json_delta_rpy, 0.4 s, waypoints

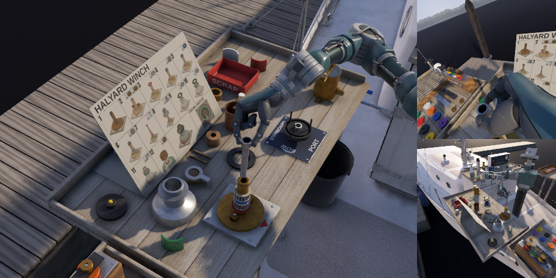R 534 -85 279, 14 80 -58, 99 -16 1, 10, tips 15 28 125, 15 62 126, 7 45 63, -10 43 56, -22 42 51. Base. Camera 584 729 1094, 3 -70 -71, -100 -6 1

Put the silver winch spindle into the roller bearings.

{"arm": {"position": {"x": -2.5, "y": 6.6, "z": -1.4}, "rotation": {"roll": 0.4, "pitch": -0.5, "yaw": 1.3}, "grip": 0.00, "thumb": {"thumb_x": 2.4, "thumb_y": 18.3, "thumb_z": -5.1}, "index": {"index_x": 3.1, "index_y": -18.4, "index_z": -6.2}, "middle": {"middle_x": 0.0, "middle_y": 0.0, "middle_z": -0.1}, "ring": {"ring_x": -0.1, "ring_y": -0.2, "ring_z": 0.1}, "little": {"little_x": 0.4, "little_y": -0.1, "little_z": 0.4}}, "base": {"forward": 0.0, "left": 0.1, "turn_left": 0.0}}
